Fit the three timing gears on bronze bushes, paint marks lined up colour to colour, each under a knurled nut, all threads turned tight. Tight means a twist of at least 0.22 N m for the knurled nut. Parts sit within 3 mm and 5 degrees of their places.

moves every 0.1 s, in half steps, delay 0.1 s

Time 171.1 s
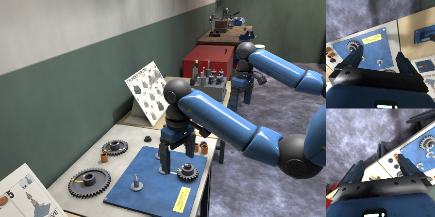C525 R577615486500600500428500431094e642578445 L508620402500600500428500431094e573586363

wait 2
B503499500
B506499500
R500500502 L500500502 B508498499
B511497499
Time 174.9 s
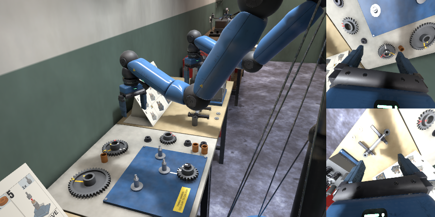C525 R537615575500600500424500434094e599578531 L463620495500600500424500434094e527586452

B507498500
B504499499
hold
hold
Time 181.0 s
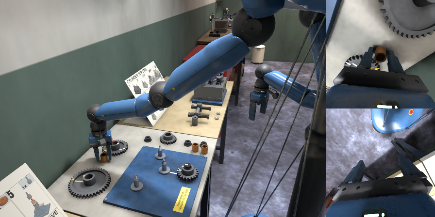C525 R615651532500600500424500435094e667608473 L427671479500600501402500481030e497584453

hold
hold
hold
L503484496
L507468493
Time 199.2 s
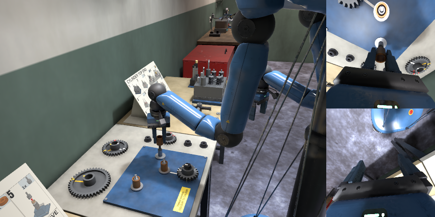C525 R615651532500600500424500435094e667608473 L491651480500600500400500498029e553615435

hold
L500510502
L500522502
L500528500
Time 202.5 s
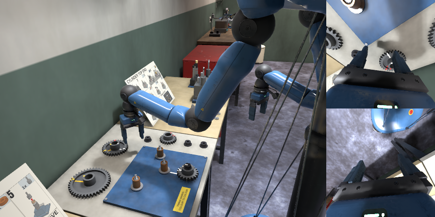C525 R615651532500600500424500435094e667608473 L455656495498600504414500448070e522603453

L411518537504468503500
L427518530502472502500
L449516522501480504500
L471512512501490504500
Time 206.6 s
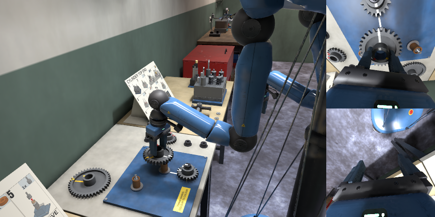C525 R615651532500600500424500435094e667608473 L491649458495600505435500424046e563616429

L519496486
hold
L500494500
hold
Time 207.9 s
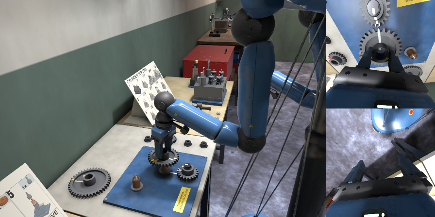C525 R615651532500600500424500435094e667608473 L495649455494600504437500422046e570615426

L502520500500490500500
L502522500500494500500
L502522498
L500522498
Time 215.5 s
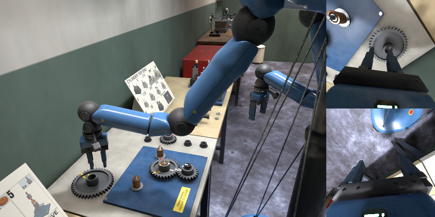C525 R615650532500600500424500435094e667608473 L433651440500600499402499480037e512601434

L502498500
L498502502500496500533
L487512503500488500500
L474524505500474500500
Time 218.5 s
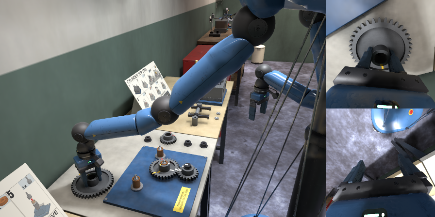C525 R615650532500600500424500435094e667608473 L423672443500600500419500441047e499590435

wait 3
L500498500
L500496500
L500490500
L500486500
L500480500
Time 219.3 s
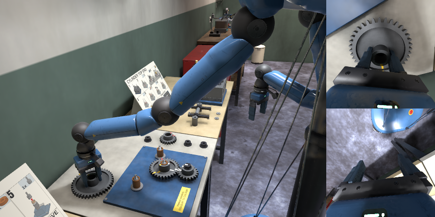C525 R615650532500600500424500435094e667608473 L423672443500600500419500441047e500591435

L500474500
L498472500
L500474500500500500500
L500470500
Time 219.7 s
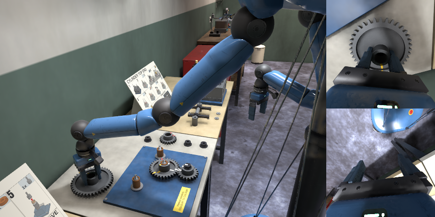C525 R615650532500600500424500435094e667608473 L423670442500600500419500442046e500592435

L500474500
hold
hold
hold
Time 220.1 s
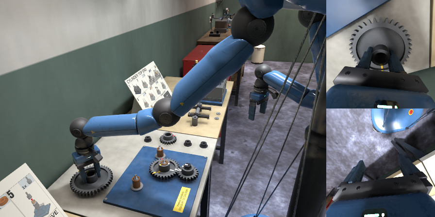C525 R615650532500600500424500435094e667608473 L423668442501600500419500442046e501592435

hold
hold
hold
L504484501
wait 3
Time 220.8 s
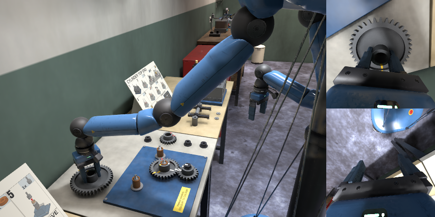C525 R615650532500600500424500435094e667608473 L423667442501600500419500442046e501592435

L502478500
L504470501
L504470499500506502500
L506472499500514500500
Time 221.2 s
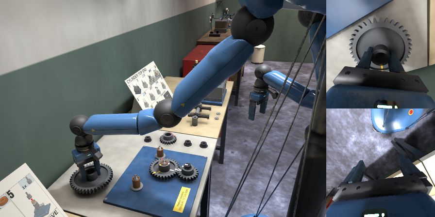C525 R615650532500600500424500435094e667608473 L423664442500600500418500443046e502593435

L508470500500518500500
L511468498500520500500
L517470497502524500500
L521468496502528502500
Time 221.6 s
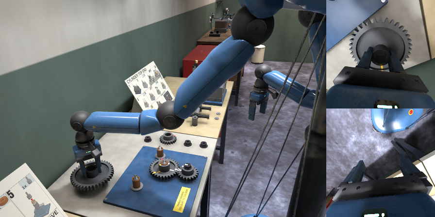C525 R615650532500600500424500435094e667608473 L425660442501600500409501458046e505596435

L526468493500530502500
L530468494500532500500
L532470494500534500500
L532474492500534500500
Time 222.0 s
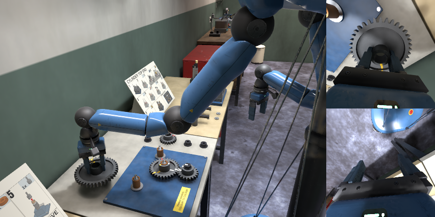C525 R615650532500600500424500435094e667608473 L431655441500600500402500482046e511600434

L534478493500534500500
L536480493500534502500
L537480491500534502500
L537482491500534500500
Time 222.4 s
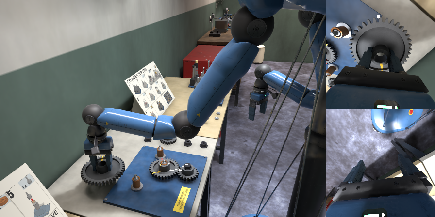C525 R615650532500600500424500435094e667608473 L438653439500600500400500506046e517604433

L538482494500534500500
L538484494500534500500
L536486493500534500500
L536486493500534500500
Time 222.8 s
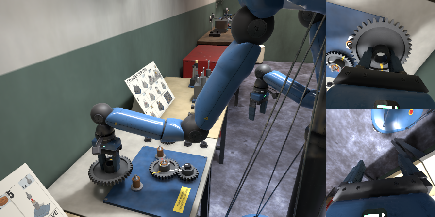C525 R615650532500600500424500435094e667608473 L446652438500600500406500533046e524607432

L538486494500534500500
L538486494500534500500
L538488492500534500500
L537488491500532500500
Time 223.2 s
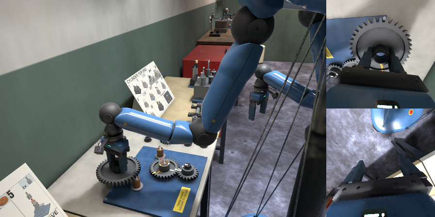C525 R615650532500600500424500435094e667608473 L454651436500600500418500558046e531610431

L536488493500532500500
L536488493500534500500
L536488493500532500500
L532488494500528500500
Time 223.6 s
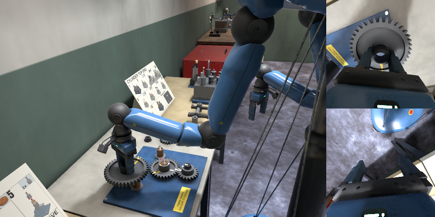C525 R615650532500600500424500435094e667608473 L462650434500600500439500579046e539613431

L528490493500524500500
L524492495500522500500
L521494496500518500500
L517494497500514500500
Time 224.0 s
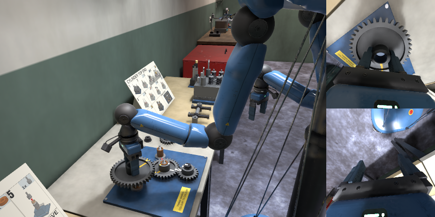C525 R615650532500600500424500435094e667608473 L467651433500600500452500588046e543614430

L513494498500510500500
L508494500500508500500
hold
hold
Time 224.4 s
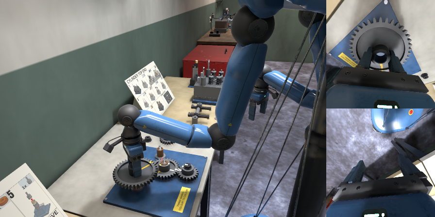C525 R615650532500600500424500435094e667608473 L469652433501600500459500591046e546614430

hold
L502500500500498502500
L504512501502496502500
L504518501
L502518500500498500500
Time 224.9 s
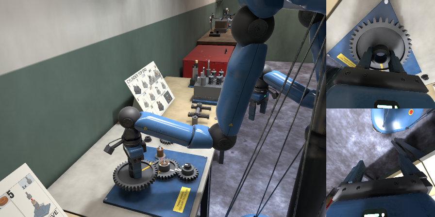C525 R615650532500600500424500435094e667608473 L469654433500600501458499591046e547614430

L502518500
L502518500
L502520500
L502518500
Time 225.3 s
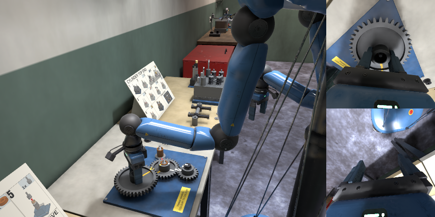C525 R615650532500600500424500435094e667608473 L469662433500600500457499590046e548615430

L502516500
L502512500
L504502501
hold
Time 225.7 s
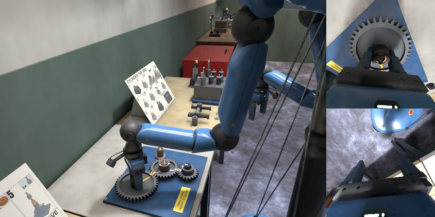C525 R615650532500600500424500435094e667608473 L469667433500600500457500590046e549615430

hold
L502504500500498500515
hold
hold
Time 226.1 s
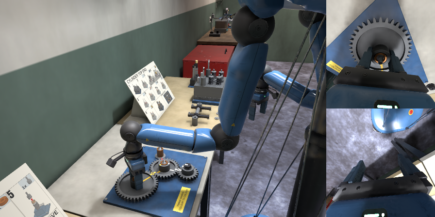C525 R615650532500600500424500435094e667608473 L469667433500600500456500590046e549615430

hold
hold
L502500500
L502488500500502500509
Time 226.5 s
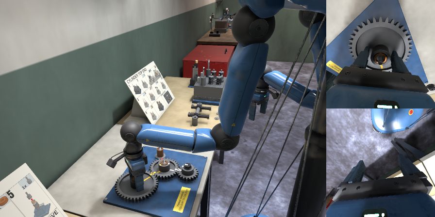C525 R615651532500600500424500435094e667608473 L469667433500600500456500590061e549615430

L502468500500502502500
L500444500500496502500
L502424502500488500500
L508430522500478498500
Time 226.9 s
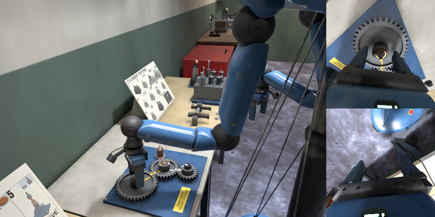C525 R615650532500600500424500435094e667608473 L469661433499600500456499590070e549615430

L520456553500468498500
L527480577500464500500
L531496586500464500500
L533504586500464498500
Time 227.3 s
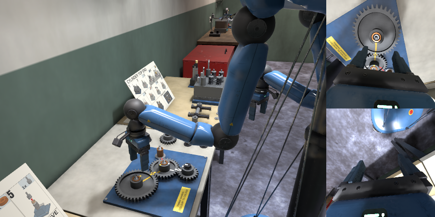C525 R615650532500600500424500435094e667608473 L473650443499600500437499578070e549615432

L533506586502464498500
L531506586502464500500
L531504586502464500500
L531504586502464500500
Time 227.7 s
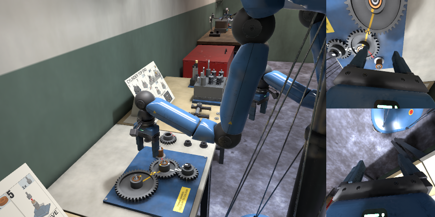C525 R615650532500600500424500435094e667608473 L480651463499600500418499557070e551615434

L531506588502462498500
L533506588500462498500
L531504586500464500500
L531504586502464500500
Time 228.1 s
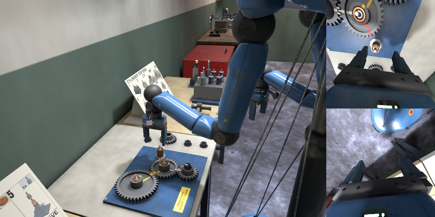C525 R615650532500600500424500435094e667608473 L488652485499600499404499528070e550614439

L531506586502464498500
L531504588502464498500
L531504586502464500500
L530510582502464500500
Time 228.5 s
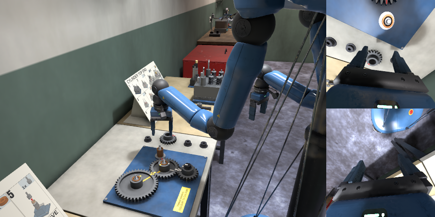C525 R615650532500600500424500435094e667608473 L494653502499600500400499504070e547613445

L528522575502464500500
L519530555500470500500
L509534526500480498500
L501526506502488498500
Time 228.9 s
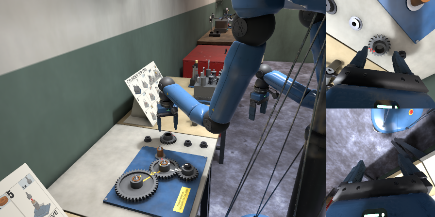C525 R615650532500600500424500435094e667608473 L500658518499600499402499478070e546611453

L500512498502494500500
L500502498
hold
hold
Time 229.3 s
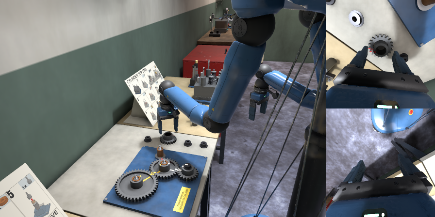C525 R615650532500600500424500435094e667608473 L500661519499600500404499473070e546611453

hold
hold
L498502500
hold
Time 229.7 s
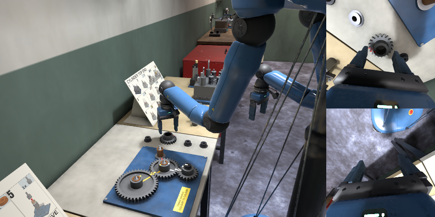C525 R615650532500600500424500435094e667608473 L500661519499600500404499473070e546611453

hold
L500500500
hold
L500502500
L500516500
L500530500500500498500
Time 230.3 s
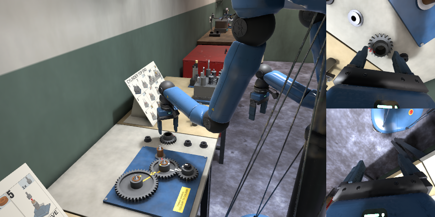C525 R615650532500600500424500435094e667608473 L500662519499600500404499473070e546611453

L500536500
L500534500
L500520500
L500506500
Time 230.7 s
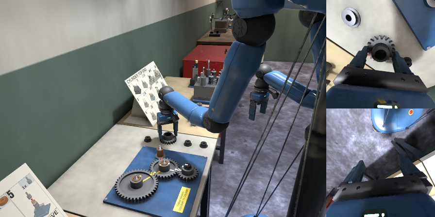C525 R615650532500600500424500435094e667608473 L500670519500600500404500473070e545611453

hold
L500500498500500500460
L500500500500500500460
L500500500500500500460
L500500500500500500461
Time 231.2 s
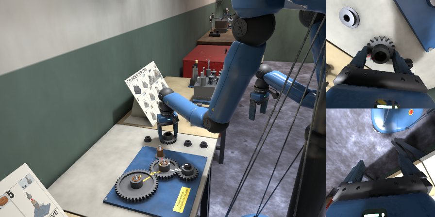C525 R615650532500600500424500435094e667608473 L500670519500600500404500473066e545611453

hold
hold
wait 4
L500488500
L500476500500502500500
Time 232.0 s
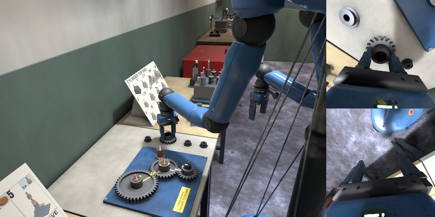C525 R615650532500600500424500435094e667608473 L500670519500600500404500473048e545611453

L498466500500510500500
L498464498500518500500
L499460494500528500500
L500460492500538500500
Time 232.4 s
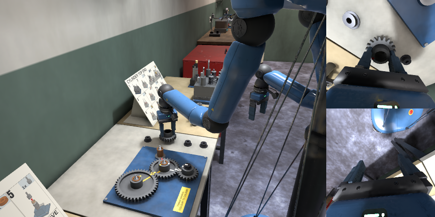C525 R615650532500600500424500435094e667608473 L500665518500600500402500480048e545611453

L498462489500544500500
L497462485500546500500
L494464478500548500500
L495466474500548500500
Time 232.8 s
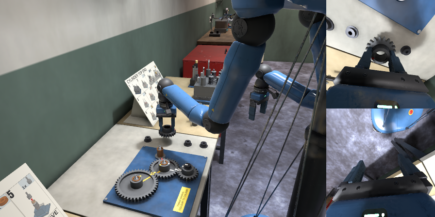C525 R615650532500600500424500435094e667608473 L499657516500600500401500513048e545611452

L494470470500548500500
L493476466500548500500
L493482464500548500500
L491484463500548500500
